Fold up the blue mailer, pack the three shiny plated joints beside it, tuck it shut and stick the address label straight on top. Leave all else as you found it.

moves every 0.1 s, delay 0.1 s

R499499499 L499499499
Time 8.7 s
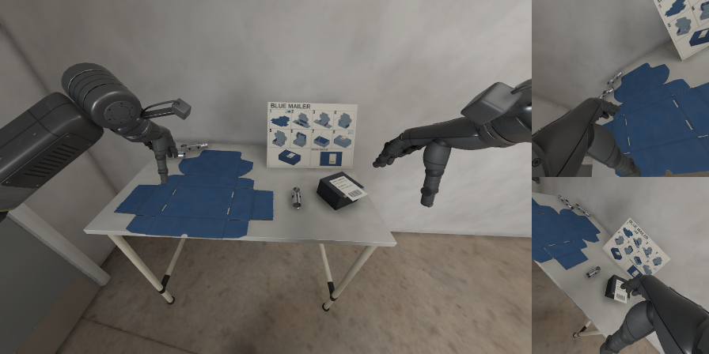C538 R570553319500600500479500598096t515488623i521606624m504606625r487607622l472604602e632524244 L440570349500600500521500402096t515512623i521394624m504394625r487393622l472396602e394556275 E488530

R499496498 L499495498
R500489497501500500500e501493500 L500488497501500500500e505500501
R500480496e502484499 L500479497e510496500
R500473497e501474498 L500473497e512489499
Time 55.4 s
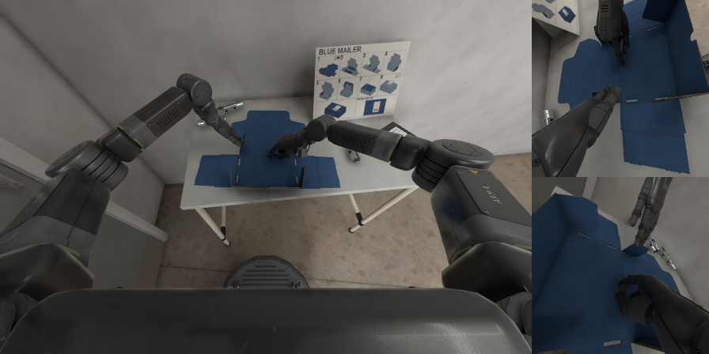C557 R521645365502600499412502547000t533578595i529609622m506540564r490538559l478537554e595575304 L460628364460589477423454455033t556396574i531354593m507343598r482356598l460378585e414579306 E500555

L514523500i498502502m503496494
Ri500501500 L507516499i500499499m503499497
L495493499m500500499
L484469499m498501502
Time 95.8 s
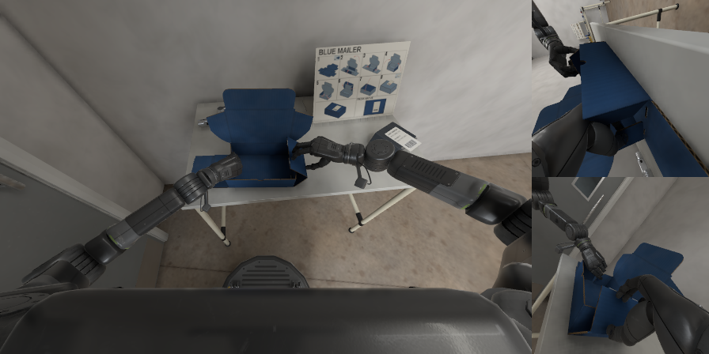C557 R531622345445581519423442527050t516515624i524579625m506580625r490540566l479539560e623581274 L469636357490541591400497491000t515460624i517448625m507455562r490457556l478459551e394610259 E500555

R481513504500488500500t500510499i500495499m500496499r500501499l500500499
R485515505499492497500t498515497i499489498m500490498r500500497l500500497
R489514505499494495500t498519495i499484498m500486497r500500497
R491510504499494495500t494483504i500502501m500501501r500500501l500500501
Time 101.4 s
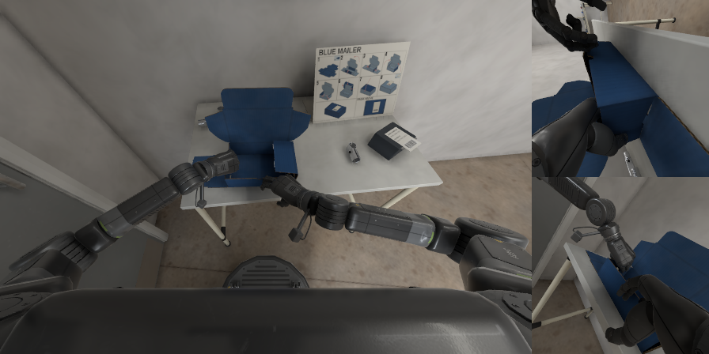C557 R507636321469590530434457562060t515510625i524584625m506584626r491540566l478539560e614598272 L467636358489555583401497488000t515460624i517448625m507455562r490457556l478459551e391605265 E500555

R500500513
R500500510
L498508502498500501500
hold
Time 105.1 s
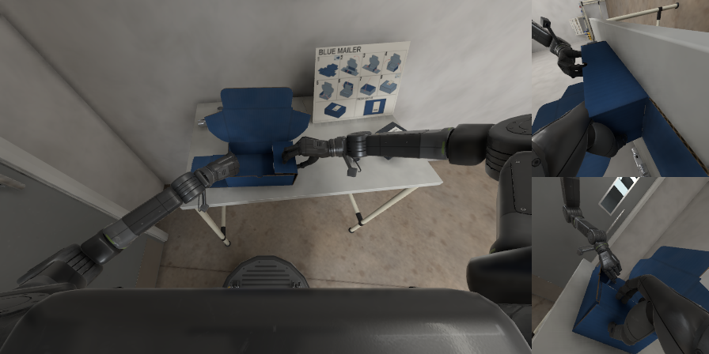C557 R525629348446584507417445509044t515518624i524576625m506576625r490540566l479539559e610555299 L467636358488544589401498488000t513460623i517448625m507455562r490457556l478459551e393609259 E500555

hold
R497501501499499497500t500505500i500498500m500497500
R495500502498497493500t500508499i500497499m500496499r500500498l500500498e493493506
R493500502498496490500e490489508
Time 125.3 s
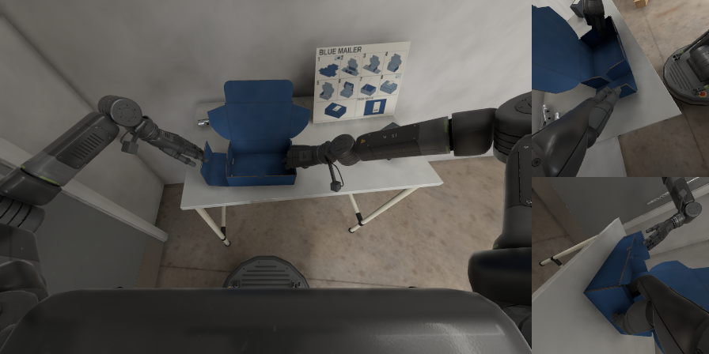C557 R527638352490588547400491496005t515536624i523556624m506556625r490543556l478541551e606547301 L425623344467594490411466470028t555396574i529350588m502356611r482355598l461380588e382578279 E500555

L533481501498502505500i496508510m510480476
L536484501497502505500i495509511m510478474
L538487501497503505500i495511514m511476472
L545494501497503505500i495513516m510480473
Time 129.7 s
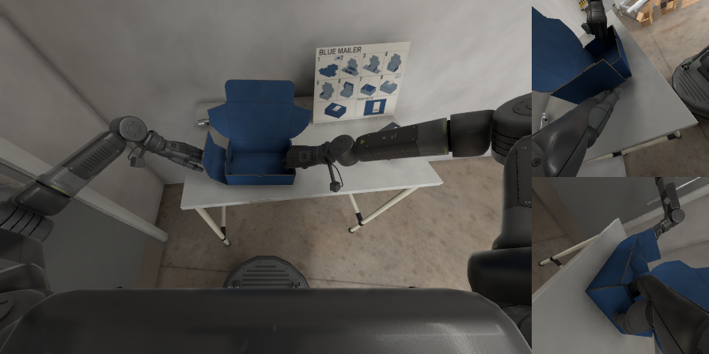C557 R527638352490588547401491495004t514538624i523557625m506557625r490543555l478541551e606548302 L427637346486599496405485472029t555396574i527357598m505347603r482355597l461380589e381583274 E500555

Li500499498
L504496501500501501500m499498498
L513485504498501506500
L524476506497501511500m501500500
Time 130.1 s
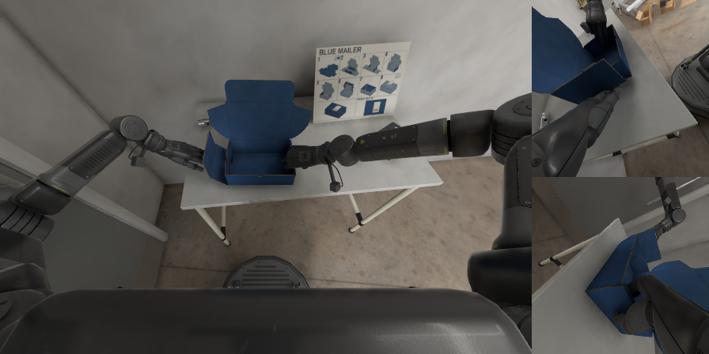C557 R527638352490588547401491496004t514538624i523557625m506557625r490543555l478541551e607548302 L428636346485599496405484473030t555396574i526357597m504346601r482355597l461380589e382583276 E500555

L532475505497501512500i501499499m501500500
L524482502498500508500
L494495501499500501500
L464504498501499495500i500499499
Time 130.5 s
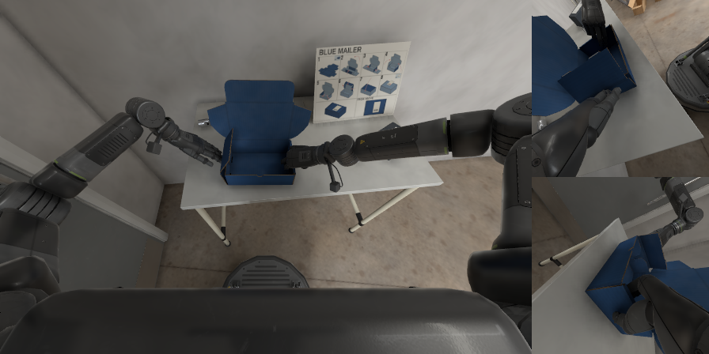C557 R526638352489588547401490495004t514538624i523557625m506557625r490543555l478541551e606548302 L435628347472596492408471474029t555396574i527357597m504347603r482355597l461380588e386581283 E500555

L452505491503496491500
L458498483504492489500
L474490476504488490500i499500500m500501500
L487484471504485491500m500501500
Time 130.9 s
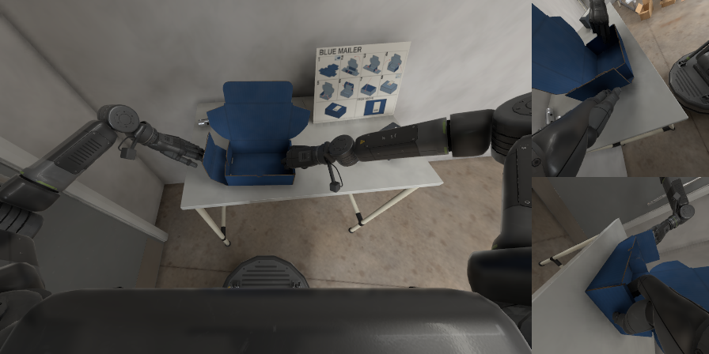C557 R527638352490588547401491495004t514538624i523557625m506557625r490543556l478541551e607548302 L421629342485599495407484466030t555396574i527356596m505346602r482355597l461380588e375577266 E500555

L495480468504484491500i500501501
L498482471503486493500
L500489483501492496500
L501497495500497498500
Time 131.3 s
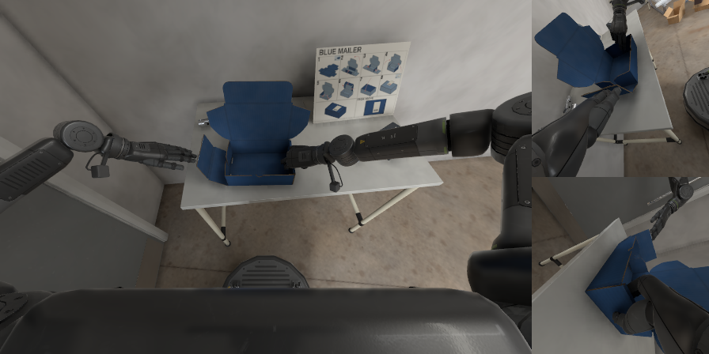C557 R527638353490588547401491495004t514538624i523557625m506557625r490543556l478541551e606548302 L419621330496600498416496447029t555396574i527357597m505347602r482355597l461379588e367566251 E500555

R500508499 L501500501
hold
Lt501500500
Lt514512507i499506507m500503504r500504504
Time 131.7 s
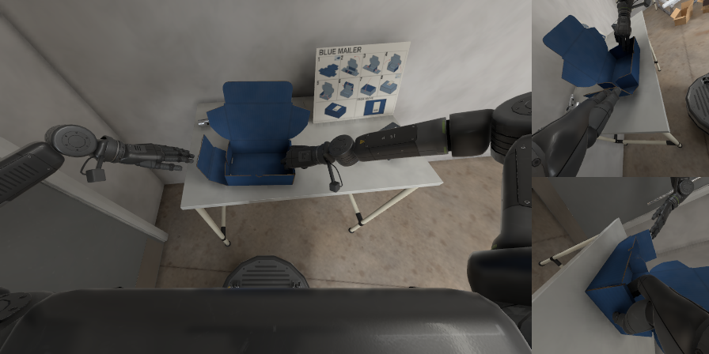C557 R527638352490588547401491495004t514538624i523557625m506557625r490543556l478541551e606548302 L419621330497600498416497446029t556396574i527357597m505347602r482355597l461379588e367566251 E500555

Lt523539524i498515515m501516513r501528519l501510508
Lt508567540i497530523m501528519r504578515l508549516
Lt470586542i498530519m501538517r507595476l516575491
Lt441578524i499520511m501527510r506566449l515563461
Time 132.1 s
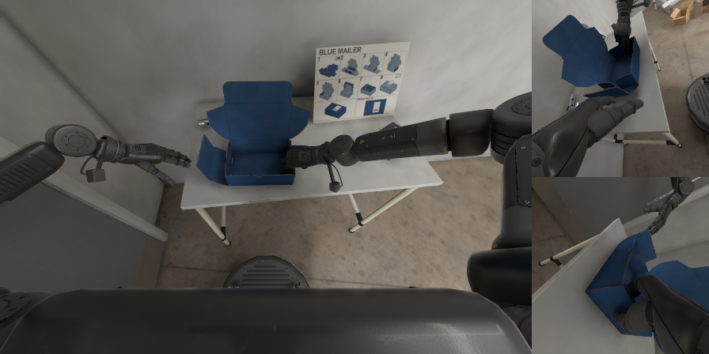C557 R527638352490588547401491495004t514538624i523557625m506557625r490543556l478541551e606548302 L419621330497600498416497446067t567463616i524385620m506377621r487437610l462437603e367566251 E500555

Li500509504m501517504r503523457l517524457
Lt472523497
Lt491508498r500500495l500500495
L501500502500500499500t496496501i500508501m500504500l500500498
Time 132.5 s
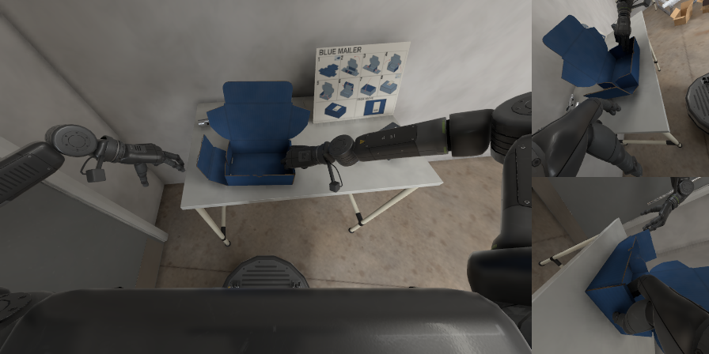C557 R527638352490588547401491495004t514538624i523557625m506557625r490543556l478541551e606548302 L419621330497600498416497446096t516511623i524394624m507394625r490460567l478461561e367566251 E500555

L504502504503500496500t499489501i500513501m500509500
L507505507505499493500t499485501i500514501m500512500
L509506508506499492500t500488500i500513500m500512500
L509506508506499491500t500491500i500505500m500512500
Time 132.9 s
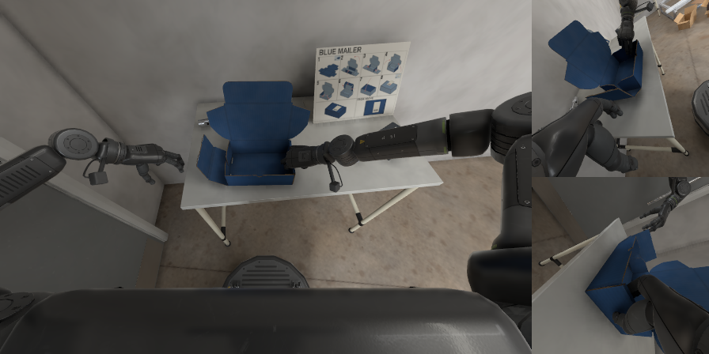C557 R527638352490588547401491495004t514538624i523557625m506557625r490543556l478541551e606548302 L421623332505600504416506446073t515496625i524411626m506407625r490460566l478461560e367567250 E500555

L508506508506499491500i500504500m500505500e500501498
L508507508506499491500t500497500i500502500m500505500
L509506509506499492500t500497500i500503500m500501500
L509507508506499492500t500501500i500501500
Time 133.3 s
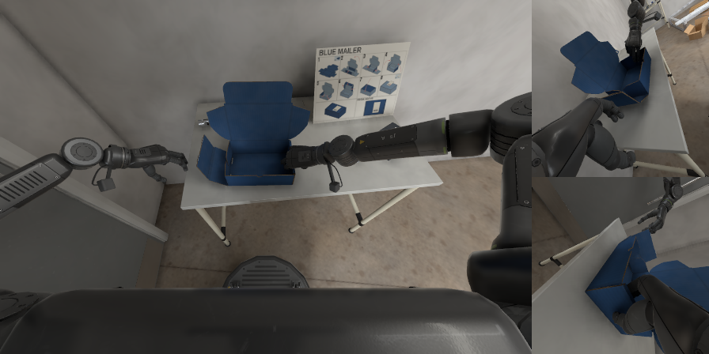C557 R527639352490588547401491495004t514538624i523557625m506557625r490543556l478541551e606548302 L425626336518598512419522446061t515491625i524415625m506414625r490460566l478461560e367569249 E500555

L508506508506499491500t500497500i500502500m500502500
L508507508506499491500t500500499i499500500
L509507508506498491500t500500499
L509507508506499491500t500501500i500499500
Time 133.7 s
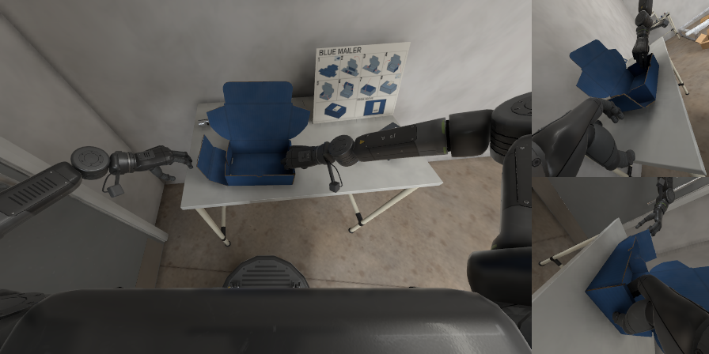C557 R527639352490588547401491495004t514538624i523557625m506557625r490543556l478541551e606548302 L429629339531592522424538447060t515490624i523416625m506416625r490460566l478461560e369574249 E500555

L509506508506499491500
L509506508506499492500
L509507508506499492500
L511506508505499492500t500497500i500503500m500503500
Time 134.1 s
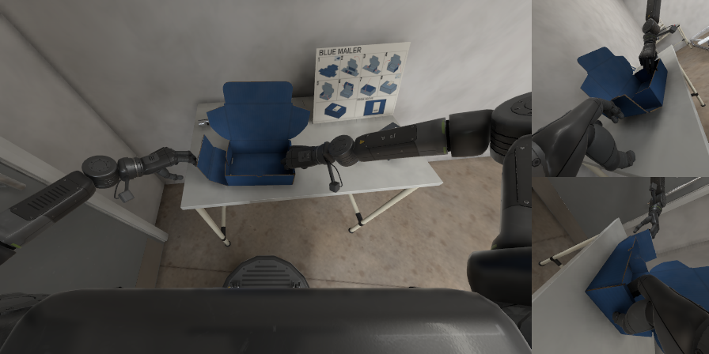C557 R527639352490588547401491495004t514538624i523557625m506557625r490543556l478541551e606548302 L433631342540587529429550450060t515491624i524416625m506416625r490460566l478461560e372583248 E500555

L516503506t500494500r500500499
L522498504501501498500t500499500i500501500m500501500r501500500
L528493504502503498500t500498500i500501500m500502500e504505510
L531490503503505496500t500491499i500505500m500505499r500500498l501500498
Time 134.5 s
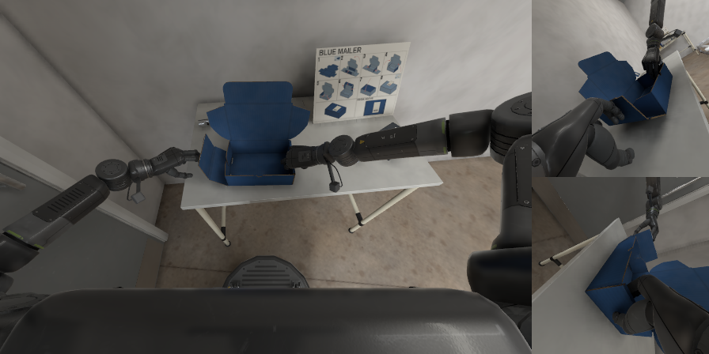C557 R527638352490588547401491495004t514538624i523557625m506557625r490543556l478541551e606548302 L441630344545583532432555452054t515487624i524418625m506418626r491460566l478461560e374588250 E500555

L532488504503506495500t501483498i500508499m500509498r499500497l501500497
L531489503503507495500t500501500i500501500m500501500r499500500l501500500
L527495504503508495500i501497500m500497501r500500502l500500502
L522499504503509494500i501495501l500500502
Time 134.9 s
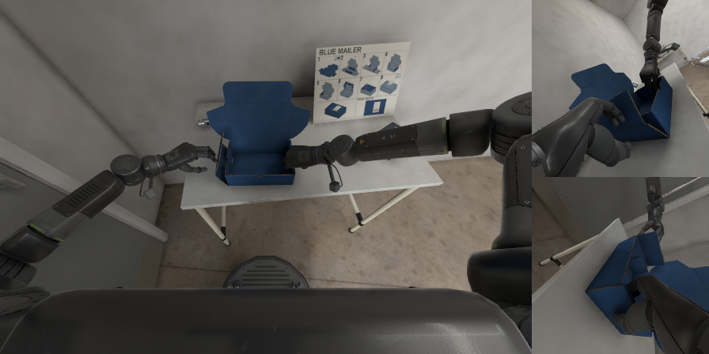C557 R527638352490588547401491495004t514538624i523557625m506557625r490543556l478541551e606548302 L455626345556578530432563463047t515484624i524423625m506421625r490460566l479461559e379593255 E500555

L518501505503509494500i501496500
L519501505502510496500i500496500
L525500506500513501500i500497500
L527499506498515505500t500498500i500500501m500501500e512497533
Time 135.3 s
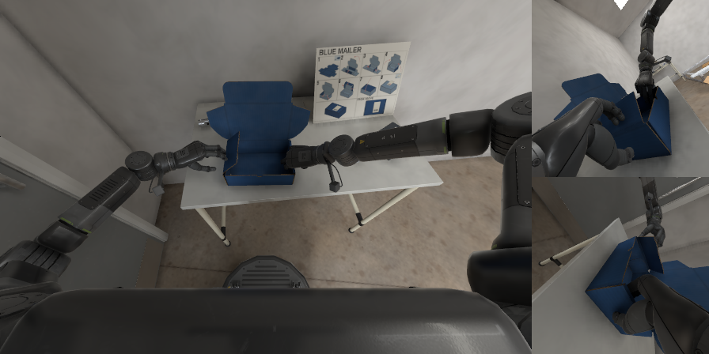C557 R527638352490588547401491495004t514538624i523557625m506557625r490543556l478541551e606548302 L462627347562575524430567474051t515485624i524420625m506421625r490460566l479461560e386600262 E500555

L520499505498512507500t500492499i500504500m500504499r500500499l500500499
L512502504498508507500t501486498i499508499m500506498r500500497l500500497
L508503503498506507500t501481497i499511499m500509498l501500497
L506502502498505506500t500505501i500501500m500500501r500500501l500500501
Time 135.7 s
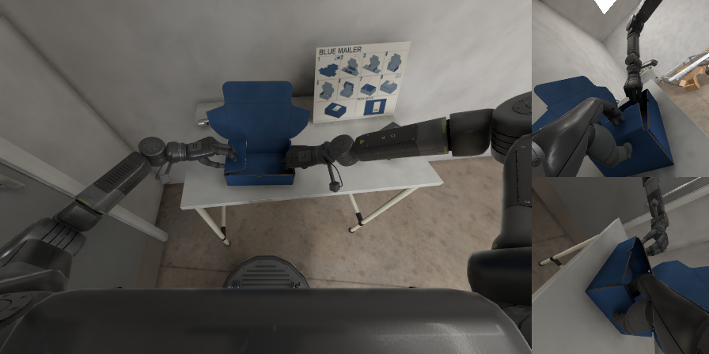C557 R526638352490588547401491495004t514538624i523557625m506557625r490543556l478541551e606547302 L468627348557581513421559483035t516476623i523426625m506426624r490460564l479461557e388597272 E500555

L505501501499503503500t499508502m500497502l500500502
Lt499508501i501496500m500495502
Lt499505500
L501501501t500502500m500498501
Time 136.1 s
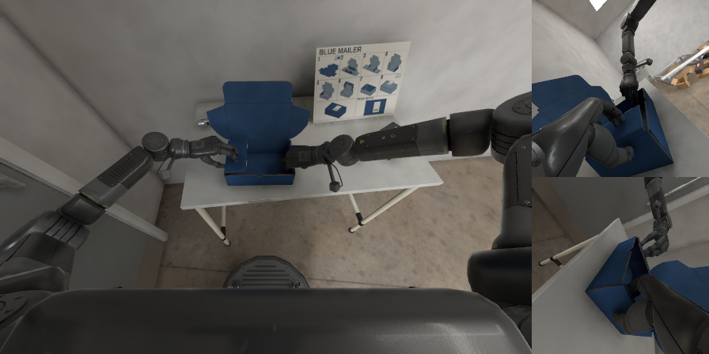C557 R526638352490588547401491495004t514538624i523557625m506557625r490543556l478541551e606548302 L469627348555582511419557484047t515485625i524424625m506423625r490460566l479461559e389596273 E500555

Lt500499500
Lt500497500
L501500501500501502500t500496500i500502501m500502500
L501501501499503506500t501491499i499503500m500505499r500500499
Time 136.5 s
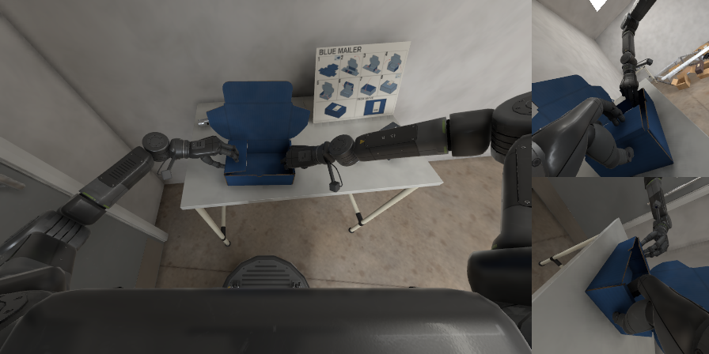C557 R526638352490588547401491495004t514538624i523557625m506557625r490543556l478541551e606548302 L469627348555583511419556485046t515484625i524424625m506422626r490460566l479461559e389596274 E500555

L502502502498505511500r500500498l500500499
L503503503498506513500t501492499i500503500m500506499
L503502503498506514500i500503500m500506499l501500498
L502503502498505514500t499493499
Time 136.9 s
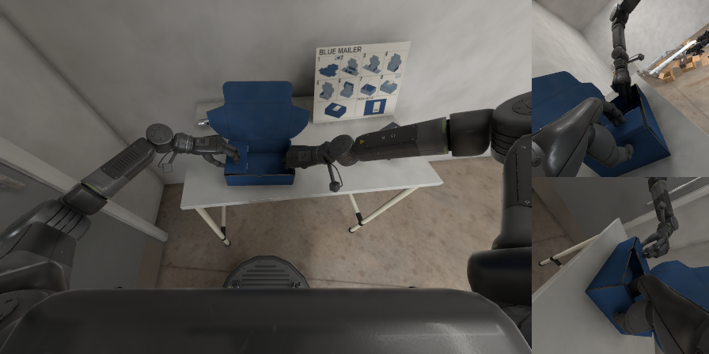C557 R526638352490588547401491495004t514538624i523557625m506557625r490543556l478541551e606548302 L469629348539592504408539491038t516480624i523428625m506426625r490460564l479461557e391592280 E500555

L502504502499504514500i500502499m500505499r500499499
L502504502499503514500t498494499i500502499m500505499
L502505502500503514500i500502500m500505499
L502506502504502511500
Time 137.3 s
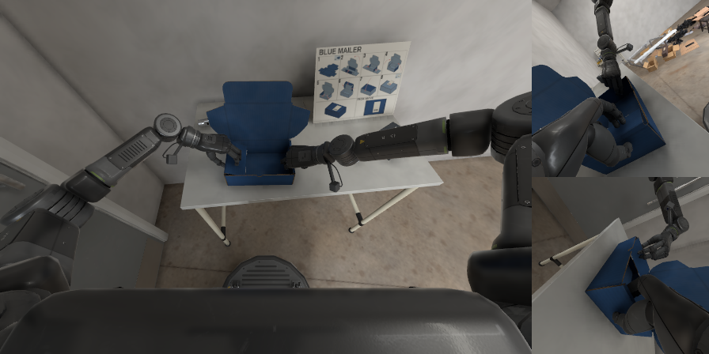C557 R526638352490588547401491495004t514538624i523557625m506557625r490543556l478541551e606548302 L469631349520598502402520495032t515476624i523430625m507429625r490459563l479461557e392588286 E500555

L501508502508501508500t499495499i500502500e498494501
L500509503510499507500m500503500l500499500
L500510503511499506500i500502500r500500499l500499499
L500509502512499506500
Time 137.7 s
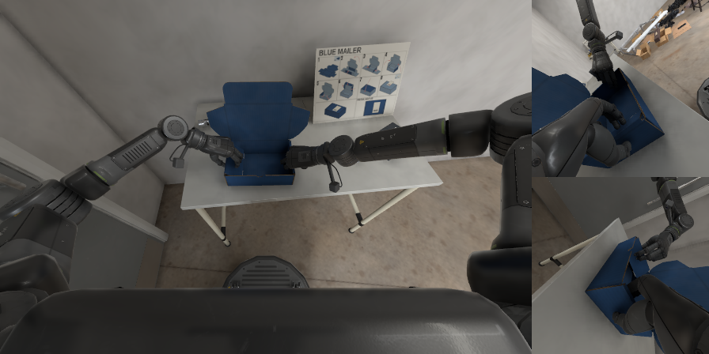C557 R526639352490588547401491495004t514538624i523557625m506557625r490543556l478541551e606548302 L469634350512598515401512497029t515475623i523431625m507431625r490459563l479460557e391586286 E500555

L500508501512499507500t500495500i500503500
L500507501513498507500t500494500m500502500r500500499l500500499
L499506501513498506500t500493499i499504499m500504499r500499498
L500505501512498506500t500492498i499505499m500505499l500500499
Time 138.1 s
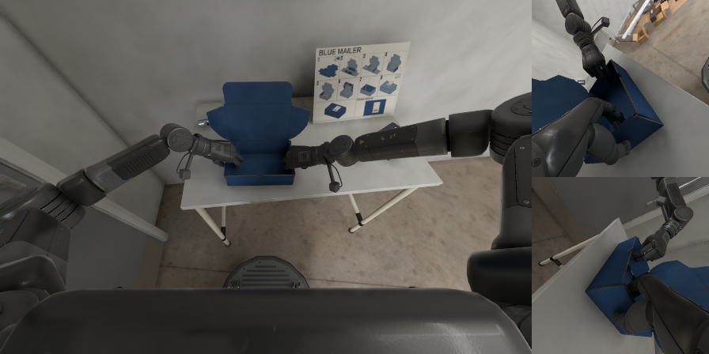C557 R526639352490588547401491495004t514538624i523557625m506557625r490543556l478541551e606548302 L468636351502595532400503496024t515472624i523432625m507434624r490459561l479460555e389586283 E500555

L500505501510498506500t500491498i499506499m499505499r499499498l500500498
L500505501510498506500t501491498i500506499l500499498
L500504501509498505500t501489498i500505499m500503499
Lt501489497i500505499m500503499l501500500
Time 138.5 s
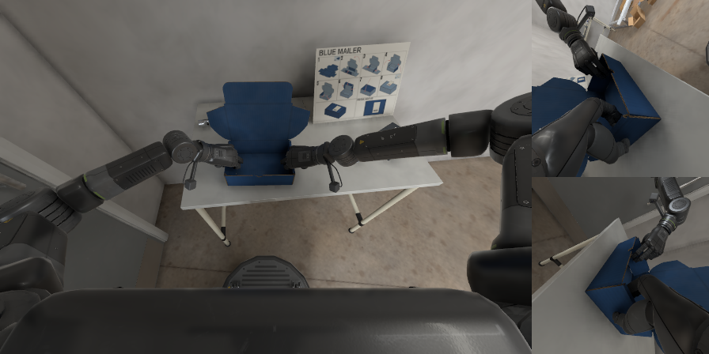C557 R526639352490588547401491495004t514538624i523557625m506557625r490543556l478541551e606548302 L468637352493589545400496493017t515469623i523437624m506438624r490458559l478459553e388587282 E500555

L499502502502499501500t501487497i499506499m500504499
L498502502500500500500t501486496i499507498m500505499r500501501
L498502502500501498500t501485496i499508498m500506499l500500501
L497502501500503494500t501484496i499509498m500507498
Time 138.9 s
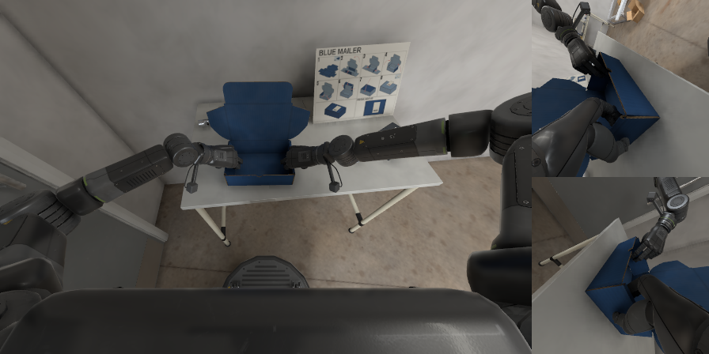C557 R526639352490588547401491495004t514538624i523557625m506557625r490543556l478541551e606548302 L467637352493588547400496493014t515467623i523438624m506439624r490459560l479460554e388587281 E500555

L496502501500505491500t502483495i499509497m499508497
L495502501500507488500t502482494i499511497m499509496r500500499
L495502501500507487500t502482494i498512496m499511496l501500499
L495502502501506488500
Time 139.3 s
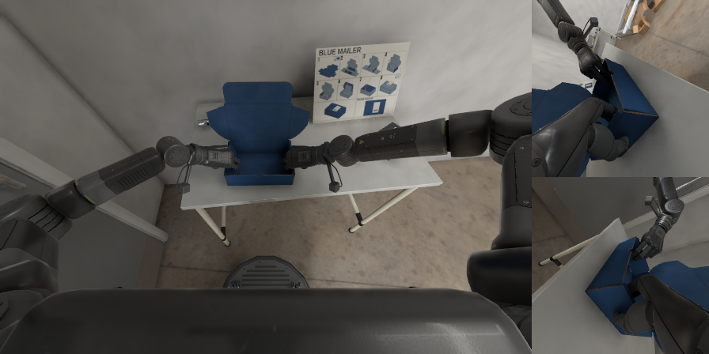C557 R526639352490588547401491495004t514538624i523557625m506557625r490543556l478541551e606548302 L466637351510588547401511501012t514465623i524437625m506439625r490459560l478460554e385586277 E500555

L495502502501505489500t503482493i498514495m500512494r500499499
Lt503482493i498515494m500514493
L498501502500501497500
Lt503482494i498517494m499516492
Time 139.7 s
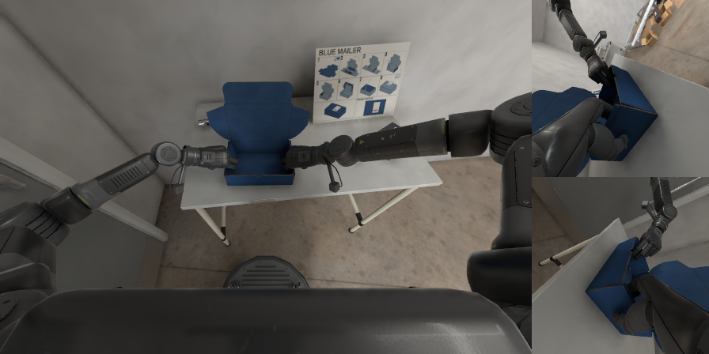C557 R526639352490588547401491495004t514538624i523557625m506557625r490543556l478541551e606548302 L466637352521586547402520506010t514462622i523437625m506438625r490458559l479460554e384588275 E500555

hold
Lt503480492i497518493m499517491r500500499l500500499
hold
L499501501500499501500t502485494i498513495m499512494
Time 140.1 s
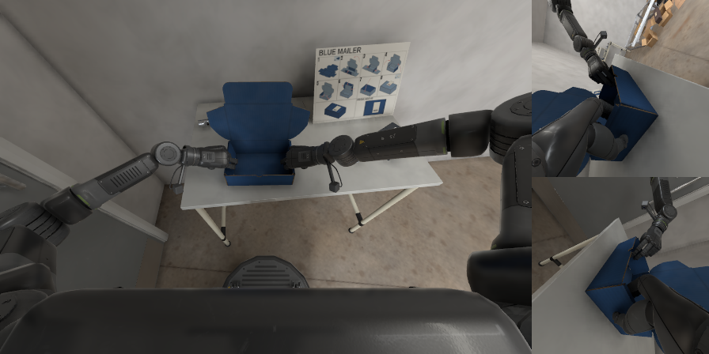C557 R526639352490588547401491495004t514538624i523557625m506557625r490543556l478541551e606548302 L466637352521586547402520506010t514462622i523437625m507438625r490458558l478460553e384588275 E500555

L500500501499497506500t501496499i500504499m499504499l500500501
L502499501499494511500t500501500i501500500m500501500r500500501
L503498501499492515500m500501500e502487515
L502498501499492514500t500499500
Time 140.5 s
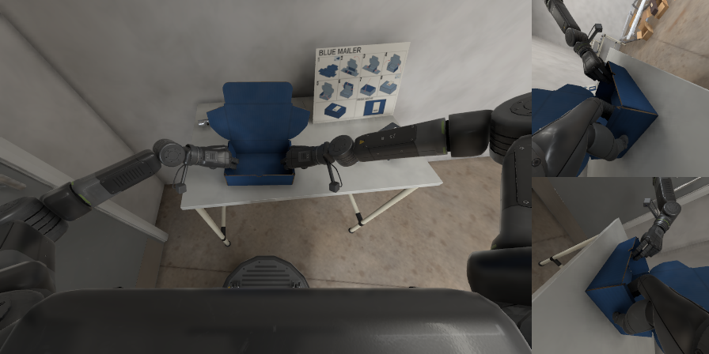C557 R526638352490588547401491495004t514538624i523557625m506557625r490543556l478541551e606548302 L466637351503588547400504498014t514465623i524435626m506437626r490458559l478460554e384585278 E500555

L500499502499495509500
Lm500502499
Lt500497499i500503499m500503499
L499500501t501496499i498506498m500507497r500501506l501501505
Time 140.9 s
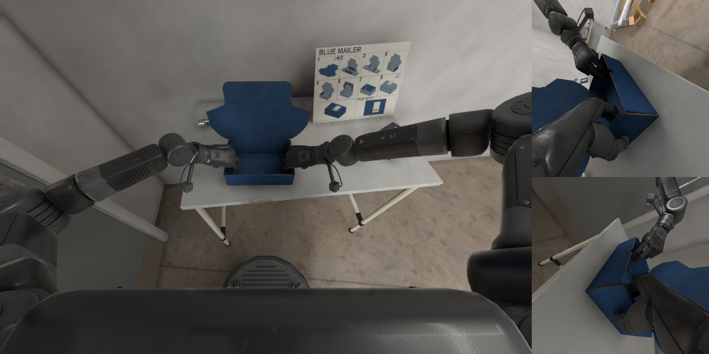C557 R526638352490588547401491495004t514538624i523557625m506557625r490543556l478541551e606548302 L466637352497588547400499495014t514464623i525435626m506436626r490458559l478459554e385584280 E500555

Lt503481493i497514496m499514494r500501504l501501504
Lt505468484i496521493m499520490r499500500l501500500
Lt506465481i497521492m499521489r500500497
L499499501500500499500t506466481
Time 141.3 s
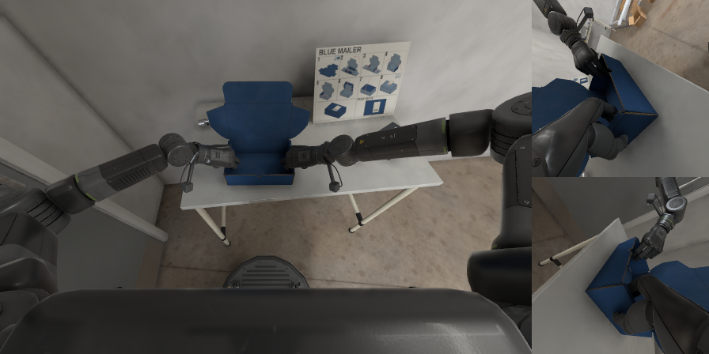C557 R526638352490588547401491495004t514538624i523557625m506557625r490543556l478541551e606548302 L466637352497588547400499495007t515461622i524439625m510440625r490459561l479460555e386584280 E500555

L500499500500502497500m496520490r500499497l500500498
L499500499500504494500l500500498
L499500499501505491500r500499497l500499498
L498500500501506489500
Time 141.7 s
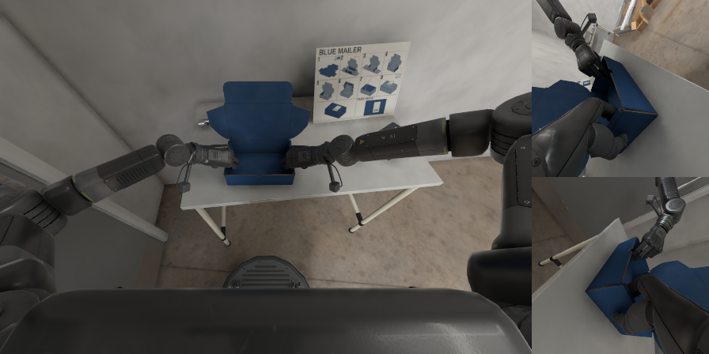C557 R526638352490588547401491495004t514538624i523557625m506557625r490543556l478541551e606548302 L466637352505588547400507499006t514460622i524439625m508439625r490458558l478460553e384584278 E500555

L498500500501506488500t506468482r500499498l500499498
L499499501500505489500
L500499501500503493500t506469483m497521488
hold
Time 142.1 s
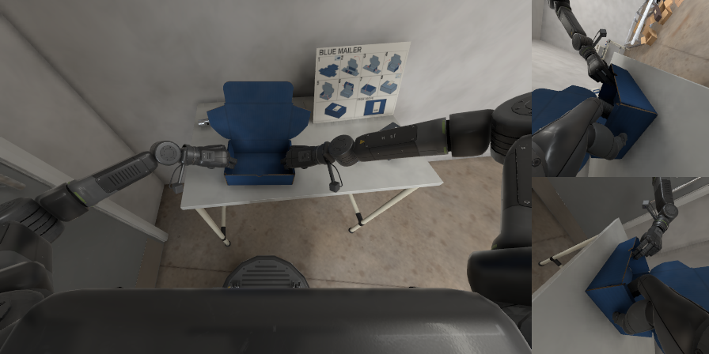C557 R527638352490588547401491495004t514538624i523557625m506557625r490543555l478541551e606548302 L465637352521586547402521506005t515459621i524439625m510439626r490457556l478459551e383586275 E500555

hold
hold
L502503499500498504500t504472486i496517493m494520489r500499499l500499499
L503506499499496508500t503479491i497514495m494517491
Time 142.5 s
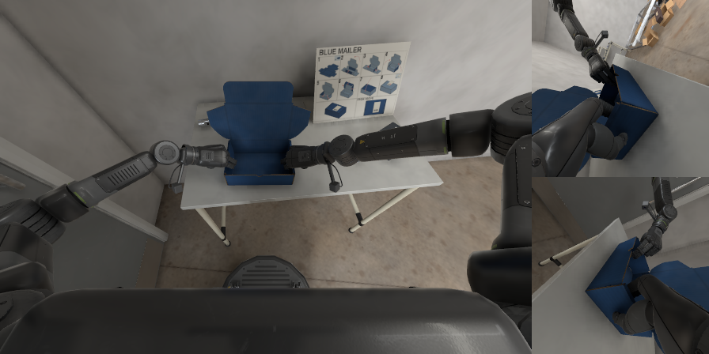C557 R526638352490588547401491495004t514538624i523557625m506557625r490543556l478541551e606548302 L465637352519586547402519505005t515459621i524439625m510439626r490457556l478458551e384586276 E500555

L503508499499496509500t503485494i498510496m496513493
L503511501499496508500t504489496i499508497m498511495
L502513501499497507500t504491497i499507498m499509496
L501515501499498506500t504492498i500504499m499507497e504500507
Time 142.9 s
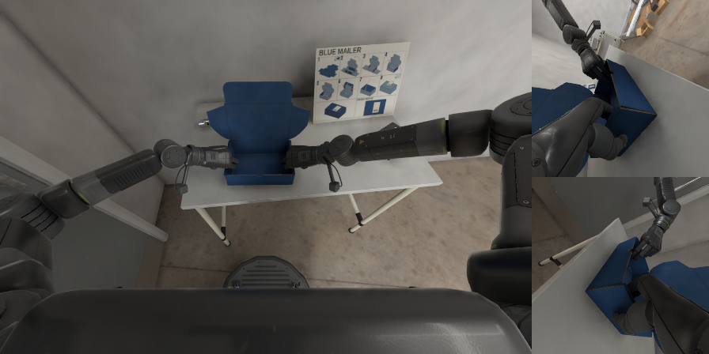C557 R526638353490588547401491496004t514538624i523557625m506557625r490543556l478541551e606548303 L466638352507587548400508499006t514462622i523441624m506441624r490456555l478458550e384584279 E500555

L501516501498497506500t503492498i500504499m500505498
L501516500498497507500t502493498
L501516500497497508500t502493498i499501499
L501515500497497507500t502493498m500502499
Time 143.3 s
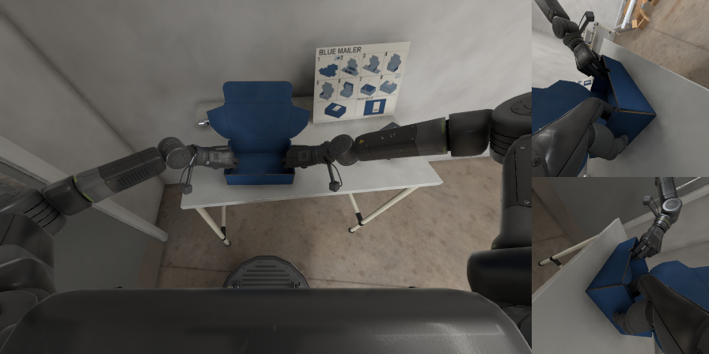C557 R526638353490588547401491496004t514538624i523557625m506557625r490543556l478541551e606548303 L466639352499587548400501496006t514463623i523443624m506443624r490457554l478458550e385583281 E500555

L501514500497496507500t502493498
L500513500498497506500i500500501
L500512500498498504500t502493499
L499512500
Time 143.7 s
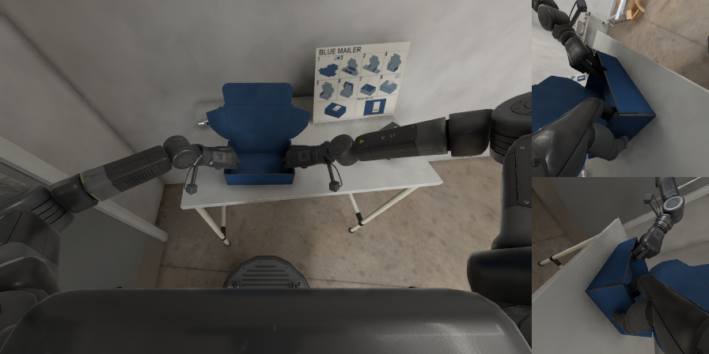C557 R526638353490588547401491495004t514538624i523557625m506557625r490543556l478541551e606548303 L466639352492587548400495492007t514464623i523443624m506443623r490457554l478458550e387584283 E500555

Lt502493498m500501500
hold
hold
L498505500498502497500
L497498500498504493500t502495499
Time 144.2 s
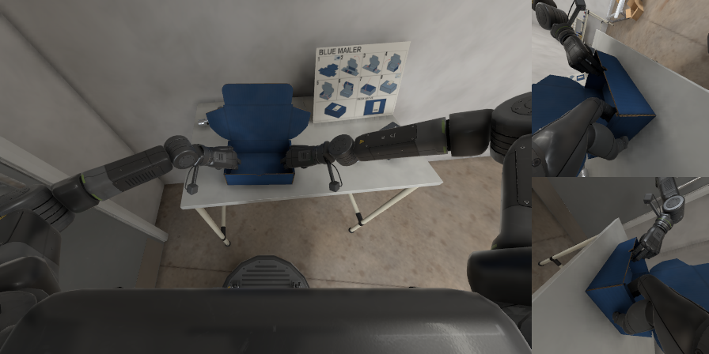C557 R526638352490588547401491495004t514538624i523557625m506557625r490543556l478541551e606548302 L466639352493588548400496493007t514465623i523443624m506443624r490457554l478458550e386584282 E500555

L496493500499505490500t501498500r500500501
L497489501500505490500t500501500m500499500r500500499
L498491501501503493500t499502500i500499500
Lt499503500i500498500m500499499r500500499
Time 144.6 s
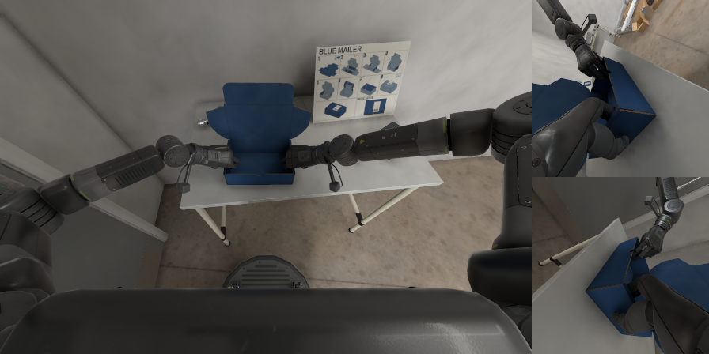C557 R526638352490588547401491495004t514538624i523557625m506557625r490543555l478541551e606548302 L466636352506588547400507499009t514465624i523442625m506441624r490456555l478458550e383582279 E500555

Li500498500m500498500
L500500500i500498500m500499500
Lt500501500m500499500r500501501l500500501
Lt501502500i500498500m500498500r500500504l501502503
Li501498501m500497501r500502507l501502506
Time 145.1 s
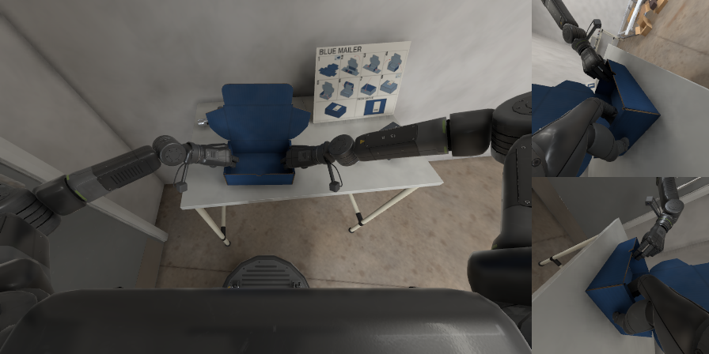C557 R526638352490588547401491495004t514538624i523557625m506557625r490543556l478541551e606548302 L466636352508588548400509499015t514468624i523439625m506439624r490457556l478458551e383582279 E500555

Lr500502505l501503504
Lt501501501i501499500r500503504l500501504
Li500499500r500502504l500501504
Lt501496500i500505500m500504500r500500505
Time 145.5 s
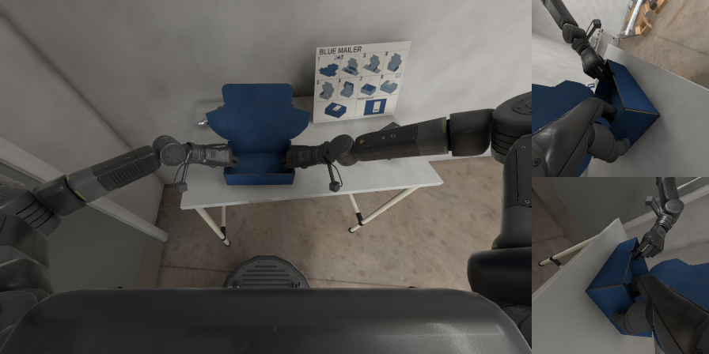C557 R526638352490588547401491495004t514538624i523557625m506557625r490543556l478541551e606548302 L466636352507588547400509499018t515470624i524437625m506437625r490460562l478461557e383582279 E500555

Lt500494500i500505500l501500502
Li500506500m500504500
Lt500496500i500506500m500504500
Lt500495500i500501500m500504500
